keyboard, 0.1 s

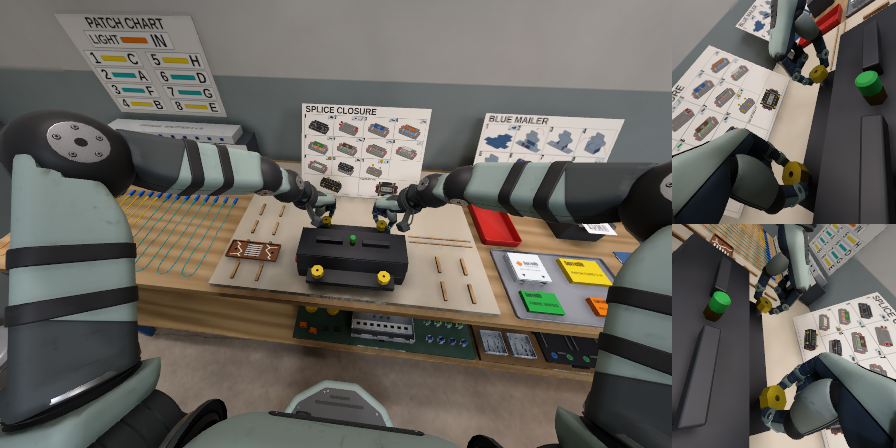R 132 481 419, 0 100 -1, -65 1 76, 12, tips 12 22 104, 14 57 105, 6 36 54, -9 35 50. L -30 481 436, 0 100 0, -67 0 -74, 13, tips 15 -22 105, 13 -57 106, 6 -37 54, -8 -34 49. Base. Head 6 49. Camera 583, 0 75 66, 100 0 0

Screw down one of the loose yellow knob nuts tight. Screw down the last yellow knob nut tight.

R> s1 e8 x12 middle 0 1 -1 ring 0 1 -1 L> s1 e11 x13
